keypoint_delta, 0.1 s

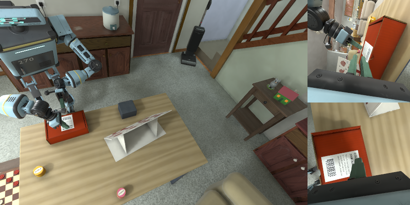R -404 975 503, 44 90 -1, 41 -21 -89, 0. L -468 958 638, 40 8 -91, -3 100 7, 12. Base. Camera 1075, 13 78 62, 99 -17 0

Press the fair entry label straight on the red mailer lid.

R491511520497501504501499496 L490491524501498500501498500 B500500500
